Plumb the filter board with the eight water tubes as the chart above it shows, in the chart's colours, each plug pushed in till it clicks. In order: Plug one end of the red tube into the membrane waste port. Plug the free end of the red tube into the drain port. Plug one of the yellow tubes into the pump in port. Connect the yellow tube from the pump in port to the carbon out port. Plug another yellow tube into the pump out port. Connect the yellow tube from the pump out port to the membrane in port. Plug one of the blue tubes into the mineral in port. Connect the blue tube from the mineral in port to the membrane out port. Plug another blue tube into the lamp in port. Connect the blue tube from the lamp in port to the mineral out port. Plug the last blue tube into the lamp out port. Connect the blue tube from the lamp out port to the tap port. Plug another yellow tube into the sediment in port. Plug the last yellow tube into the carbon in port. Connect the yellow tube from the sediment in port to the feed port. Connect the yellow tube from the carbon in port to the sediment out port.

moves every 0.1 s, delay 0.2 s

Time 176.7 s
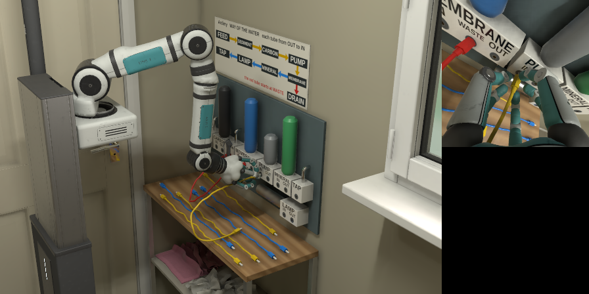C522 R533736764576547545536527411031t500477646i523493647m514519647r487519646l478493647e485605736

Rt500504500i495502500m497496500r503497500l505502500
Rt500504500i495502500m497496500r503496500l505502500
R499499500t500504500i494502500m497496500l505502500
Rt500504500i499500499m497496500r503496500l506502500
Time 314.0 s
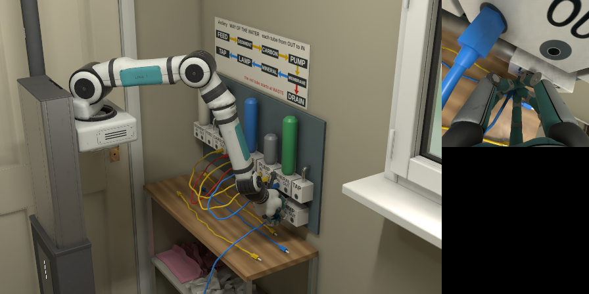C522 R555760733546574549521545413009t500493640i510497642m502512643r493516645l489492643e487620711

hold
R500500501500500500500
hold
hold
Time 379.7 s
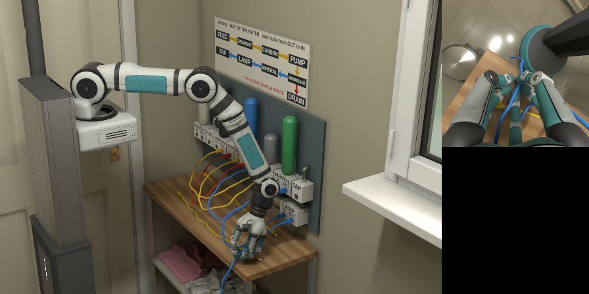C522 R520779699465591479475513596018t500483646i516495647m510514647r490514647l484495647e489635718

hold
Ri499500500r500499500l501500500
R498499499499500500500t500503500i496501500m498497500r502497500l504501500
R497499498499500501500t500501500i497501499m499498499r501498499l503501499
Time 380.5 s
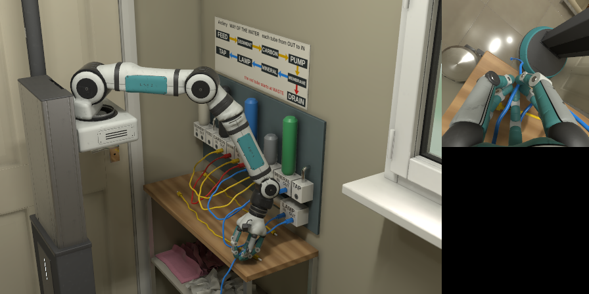C522 R520779699464591478475513596012t500485646i513495646m507512646r492511646l488496646e489635719

R482499490495500507500t500500501i500501500m500499500r500500501l500500501
R477497487495500508500t500501500i499501500m500499500r501499500l501500500
R470496483495500508500t500503499i495502498m498496498r503496498l505501498
R465495481495500508500t500501500i499500500m500499500r501499500l501500500
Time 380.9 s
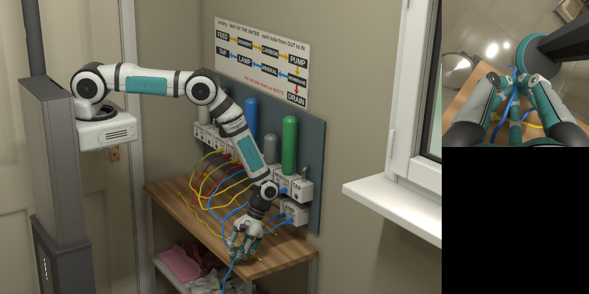C522 R513779695456586473473516595010t500486646i511496646m507510646r492510646l489497646e489637718

R463493480496501507500i501500501m500500501l499499501
R462493479496501507500r500501501l498499501
R463494479496500506500t500501500r501500500
R464494479497500505500
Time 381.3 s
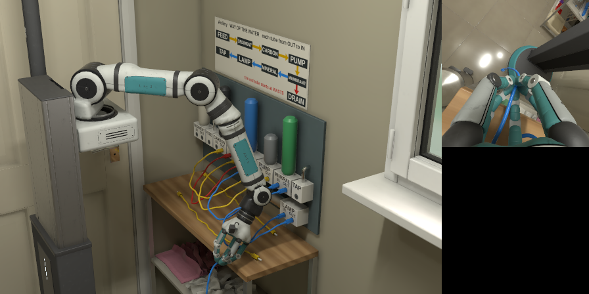C522 R499776687447579468473519594010t500486647i511496647m507510647r492510647l488496647e488635713

R464494479497500504500
R463494479497500504500
R463495479498500503500r502499500
R463495479499500502500l501500499
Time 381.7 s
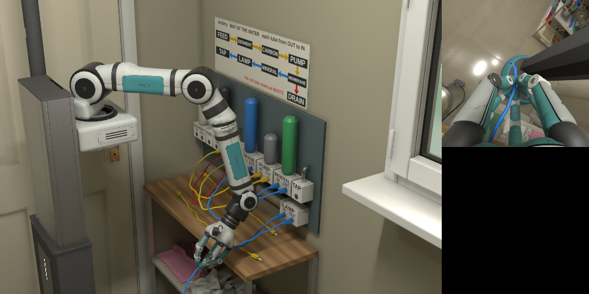C522 R485774679442574466471521593010t500487647i512496647m507511647r492511647l487496647e487632708

R462495479500500500500
R463495478501500498500r501499499
R463495478502500496500l501500499
R464496479503500495500
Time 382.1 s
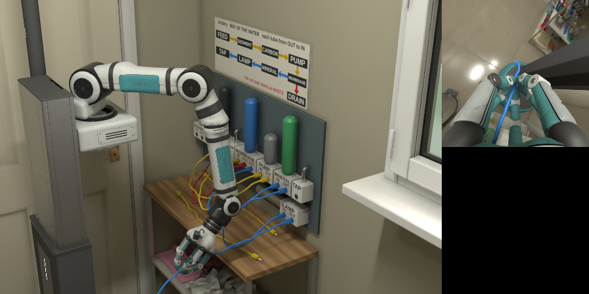C522 R470772670440572465471521593010t500487647i512496647m507511647r493511647l487496647e485628700

R467496482503500495500r501499499l501500500
R472496485502500495500
R478497488501500496500
R484498491501500497500l502500500
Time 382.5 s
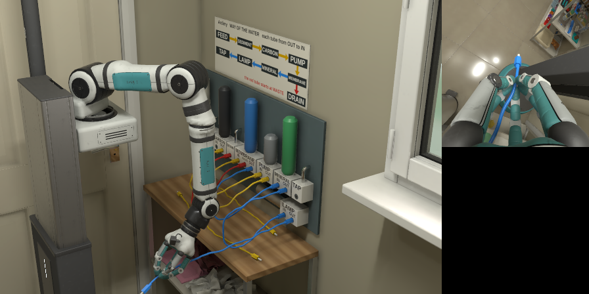C522 R455771661445577468472520594010t500487647i512496647m507511647r493510647l487496646e478622687

R489498494
R493499497
R496499498500500500500
Rl502500499
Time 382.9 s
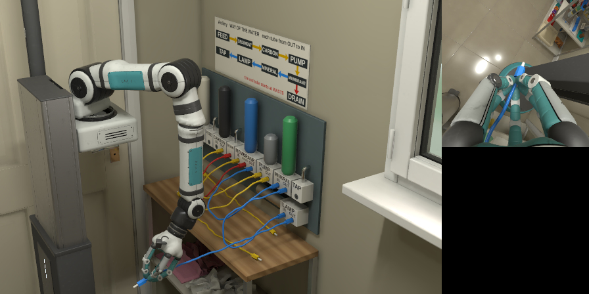C522 R448770657449580469473519594010t500487647i512497647m507511647r492510647l487496647e473619680

R498499500i501499500
Rl503500498
hold
Ri502499500
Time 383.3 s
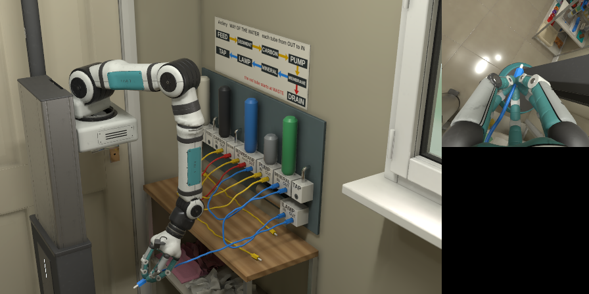C522 R447770657449580470473519595010t500487647i511497646m507511647r492510647l487496647e473619680

Ri502499501
Rt500499500i504498501m501501499r500501499l501500499
R498500500t500498499i505498501m502502499r499502499l500499498
R497500499t500498500l499499499
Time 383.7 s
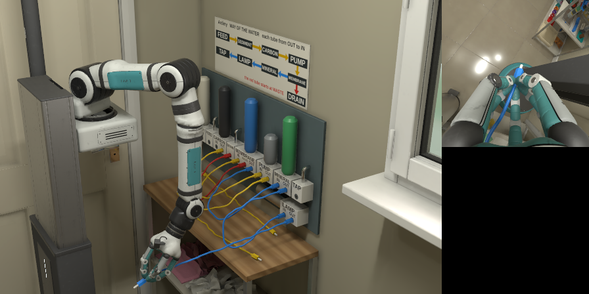C522 R447770657449580470473519595010t500487647i511496646m507511647r493510647l488496647e473619680

R496500498i506498502m501501500r499502500
R495499498r499501501
R494500498i507497504
R494500497i504499503
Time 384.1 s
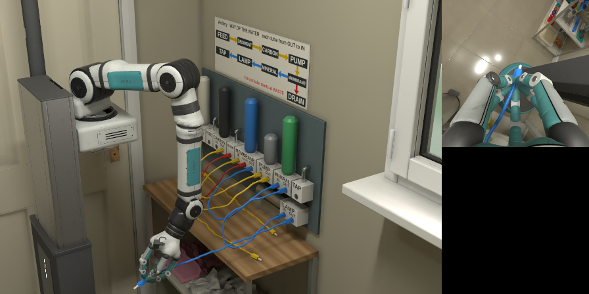C522 R446771656449580470473519595014t500485647i512496644m509512646r492512646l486495646e473619679

R495500498i499500500
R496499499i497501499
Rl501501500
Ri497501499r501498499
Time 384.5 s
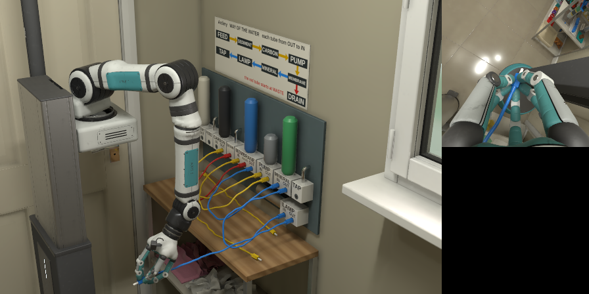C522 R444771655449580470473519595015t500485647i518494648m509512646r491513647l486495646e472619678

R499500500i497501499
hold
Ri498501499
Rr502497499
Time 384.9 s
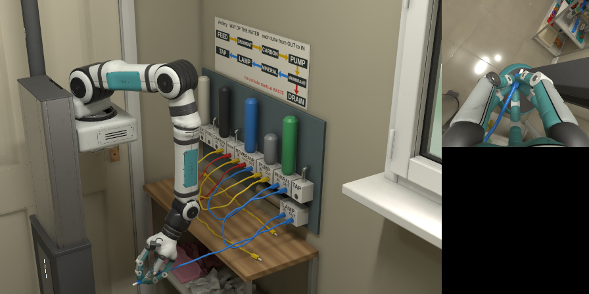C522 R444771655449580469473519595015t500485647i515495647m509512646r490513647l485495647e471619677

Ri498501499
hold
Rl502501499
Ri498501499r503497498
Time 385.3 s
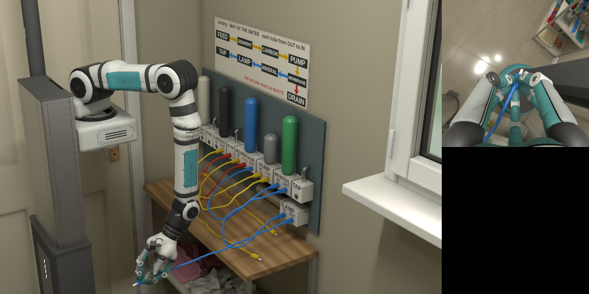C522 R444771655449580469473519595015t500485647i515495647m509512646r490513647l485495647e471619678

hold
Rl502502499
Rr503497497
hold
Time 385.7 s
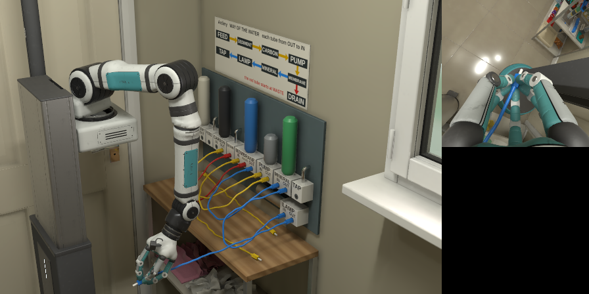C522 R444771655449580469473519595015t500485647i514495647m509512646r490513647l485495647e472619678

Rr503496497l502502499
hold
Ri499501498l503501499
hold
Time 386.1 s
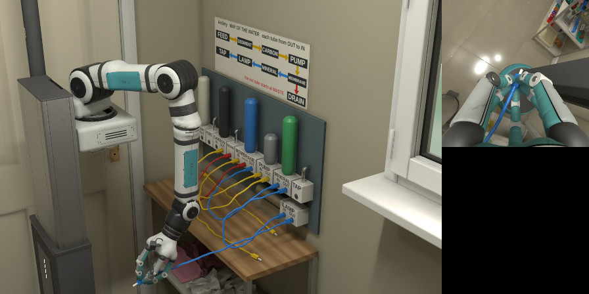C522 R444771655449580469473519595015t500485647i514495647m509512646r491513646l485495647e472619678

hold
hold
Ri498501500
hold
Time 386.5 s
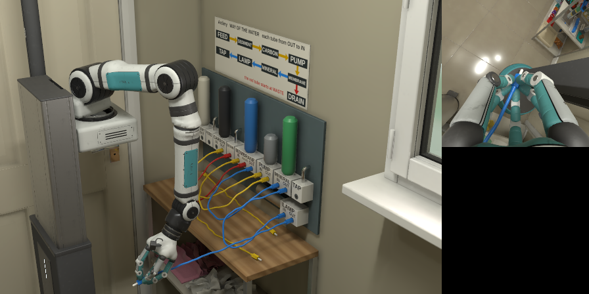C522 R444771655449580469473519595015t500485647i515496646m509512646r491513646l486495647e472619678

Rr502495498l502502499
Ri499500500
Rt500501500r502496499
Rt500505500i500499501m498497501r500499500l501501500
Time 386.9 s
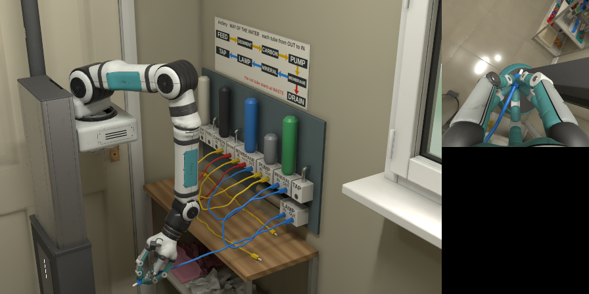C522 R444771655449580469473519595015t500485647i514496646m509512646r491513646l486495647e472619678

R499499501t500506500i501500500m497496500r500500499l500501500
R501499501t500506500m497496500r500500499
R503499502t500508496i490503495m494491494r508489494l511503494
R507498505t500518486i475508483m485478480r517476481l527508481
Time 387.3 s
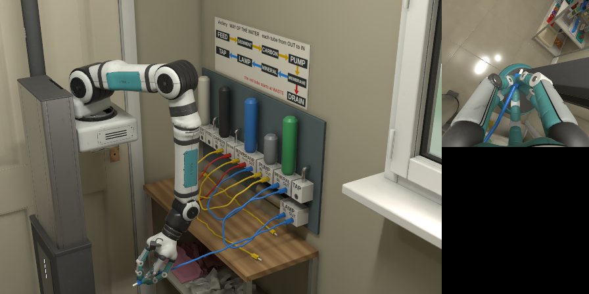C522 R444771655449580469473519595013t500488648i514495647m508512648r490514647l485495647e472619678

R511497508500502499500t500523481i470509476m481472472r520471474l532510474
R517494511498508498500t500524482i472509478m480473474r520472475l531511475
R524491514496515496500t500524484m481474475l530512476
R530488517495523494500
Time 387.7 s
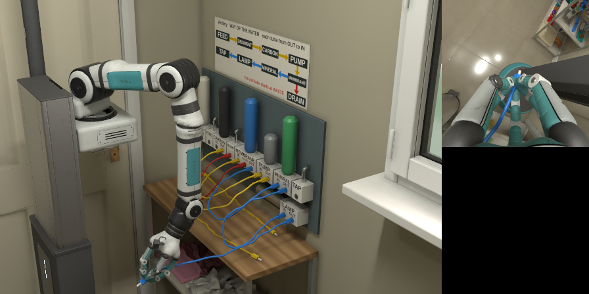C522 R448770657448580471476519595007t500490646i509497644m507509646r492511646l489495645e474618681

R534486520495529492500t500525482i471509476m480473473r520472473l531512474
R536483520496532491500t500528479i468510472m478470468r522469469l535513469
R535482519498534490500t500530476i465511467m476468463r523466464l537514464
R534482518500534490500t500531474i464511465m476466461r524465461l538515462
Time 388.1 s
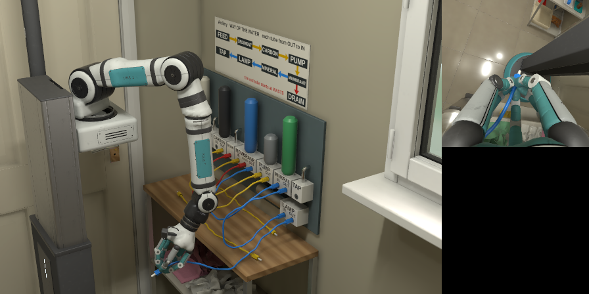C522 R460766664447583480506527596007t500490646i509497644m507509646r493511646l489495646e476614686

R532482517502534491500
R531482517504534492500m476467461
R530482516505534492500
R530482516506534493500
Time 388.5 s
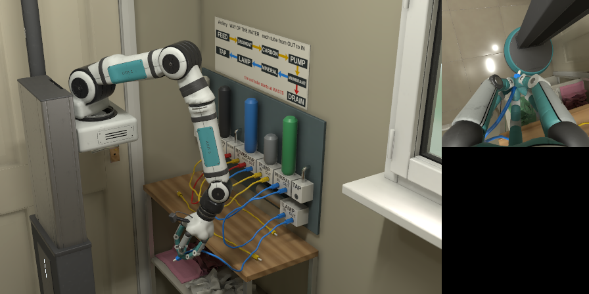C522 R475759673455589503554524580006t500490646i509497644m506509646r493511646l490495645e474607687

R530482516507534493500
R530482516508534493500
R529482516509534494500
R529482517511534494500
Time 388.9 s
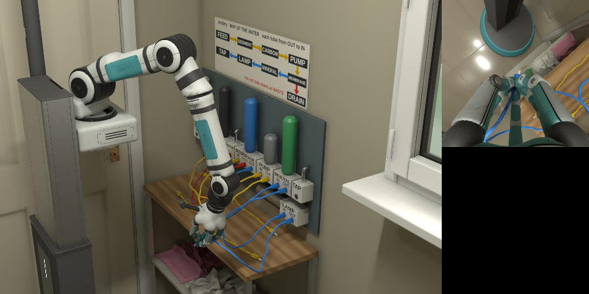C522 R489751680473592529588512545006t500490646i509497644m506509646r493511646l490495645e470601685

R530482518512533495500
R531482518513533495500
R532482519513533496500
R533482519514533496500
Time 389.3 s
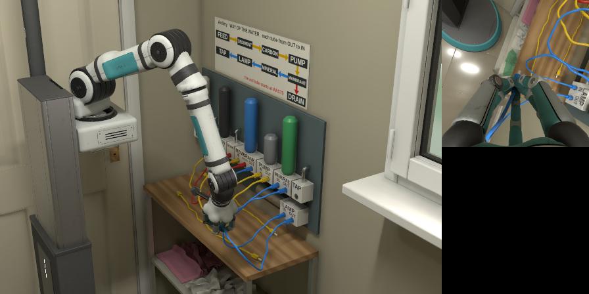C522 R503744688499587548600502499006t500490646i509497644m506509646r493511646l490495645e467598683

R534483521515532496500
R536484522515532497500
R538485524516532497500
R541488526516532497500
